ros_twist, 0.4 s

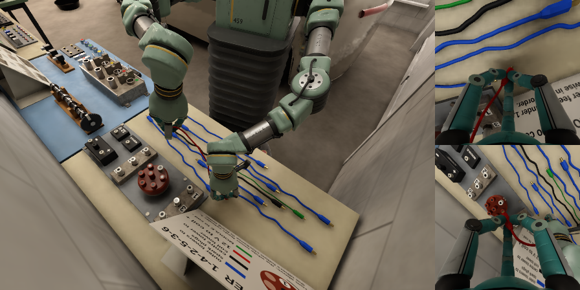R 598 -53 1099, -1 -20 -98, 0 98 -20, 7, tips 0 -11 145, 10 6 146, -9 6 145. L 609 133 859, 0 8 -100, 6 99 8, 6, tips 0 9 145, 10 -5 146, -12 -4 146. Base. Camera 889 219 1535, -55 -23 -80, -41 91 2

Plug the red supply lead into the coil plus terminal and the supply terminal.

right_twist: {linear: {x: 0.001, y: 0.000, z: -0.001}, angular: {x: 0.00, y: 0.00, z: 0.00}}
right_gripper: {position: 0.005}
right_thumb: {thumb_x: 0.000, thumb_y: 0.000, thumb_z: 0.000}
right_index: {index_x: 0.000, index_y: 0.000, index_z: 0.000}
right_middle: {middle_x: 0.000, middle_y: 0.000, middle_z: 0.000}
left_twist: {linear: {x: -0.001, y: 0.001, z: 0.165}, angular: {x: 0.00, y: 0.00, z: 0.00}}
left_gripper: {position: 0.010}
left_thumb: {thumb_x: 0.000, thumb_y: 0.000, thumb_z: 0.000}
left_index: {index_x: 0.000, index_y: 0.000, index_z: 0.000}
left_middle: {middle_x: 0.003, middle_y: -0.004, middle_z: -0.002}
cmd_vel: {linear: {x: 0.000, y: 0.000}, angular: {z: 0.000}}
